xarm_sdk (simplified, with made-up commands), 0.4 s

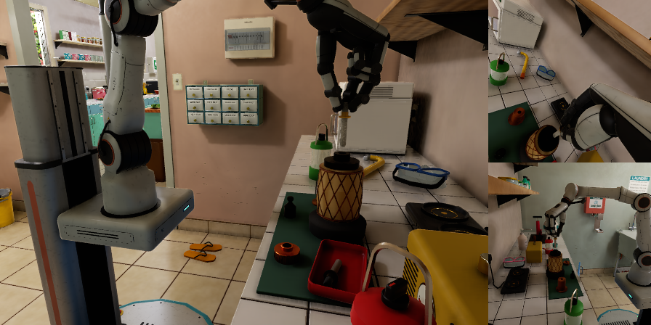R 642 -82 295, 4 1 -100, 86 50 4, 3, tips 21 53 176, 34 76 177, 9 78 178, -14 59 85, -30 57 77. Base. Camera 600 -743 342, -24 93 -27, 97 24 -1
arm.set_servo_cartesian([642.4, -82.1, 294.9, 177.8, 0.4, 120.3])
arm.set_gripper_position(20)
arm.move_thumb(21.4, 52.6, 176.4)
arm.move_index(33.8, 75.8, 177.4)
arm.move_middle(8.5, 78.2, 178.1)
arm.move_ring(-13.8, 59.1, 85.1)
arm.move_little(-30.2, 57.2, 77.2)
base.move(0.0, 0.0, 0.0)

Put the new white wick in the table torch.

arm.set_servo_cartesian([641.8, -80.8, 284.7, 177.8, 0.4, 120.3])
arm.set_gripper_position(0)
arm.move_thumb(20.5, 55.2, 175.6)
arm.move_index(33.2, 75.9, 177.1)
arm.move_middle(8.2, 74.5, 176.2)
arm.move_ring(-14.1, 59.4, 84.1)
arm.move_little(-29.7, 57.1, 77.4)
base.move(-0.2, 0.0, 0.0)
